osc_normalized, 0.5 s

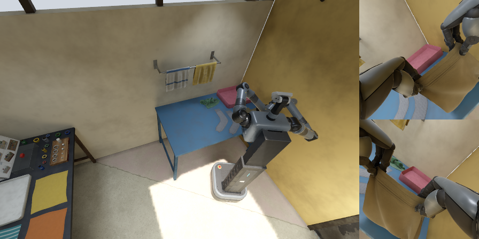R 507 -283 289, 8 18 -98, 83 54 16, 2, tips 12 37 123, 24 52 125, 6 58 127, -13 47 121. L 444 -151 288, 18 -6 -98, -96 -25 -15, 0, tips 14 -42 122, 24 -52 125, 6 -54 127, -13 -48 121. Base. Camera -811 690 1469, 66 1 -75, 7 -100 5

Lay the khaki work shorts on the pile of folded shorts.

[0.033, 0.008, -0.044, -0.018, 0.029, 0.000, 0.99, 0.000, 0.000, 0.000, 0.000, 0.000, 0.000, 0.000, 0.000, 0.000, 0.000, 0.000, 0.000, 0.030, 0.003, -0.044, -0.008, 0.021, 0.012, 1.00, 0.000, 0.000, 0.000, 0.000, 0.000, 0.000, 0.000, 0.000, 0.000, 0.000, 0.000, 0.000, 0.000, 0.000, 0.000]
